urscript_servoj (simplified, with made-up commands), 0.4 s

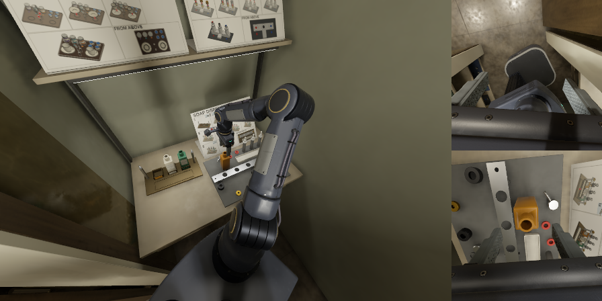R joints 53 26 32 96 -37 59 -77, 414 -444 176, 0 0 -100, 95 -32 0, 72. L joints 6 -33 -12 112 -26 94 35, 169 385 390, 0 0 -100, 82 -57 0, 110. Torso joints 587. Base. Head -45 48. Camera 26 -56 779, 47 -47 -75, -71 -70 0
right: servoj([0.9279, 0.4546, 0.5528, 1.6697, -0.6543, 1.0246, -1.3473])
right: rq_move(87)
left: servoj([0.1011, -0.5822, -0.2120, 1.9525, -0.4494, 1.6476, 0.6188])
left: rq_move(0)
set_torso([0.587])
set_base([0.000, 0.000, 0.0000])
set_head([-0.7930, 0.8435])

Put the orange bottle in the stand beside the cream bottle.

right: servoj([0.9229, 0.4878, 0.5272, 1.6839, -0.6788, 0.9792, -1.3069])
set_base([0.000, 0.000, -0.0001])
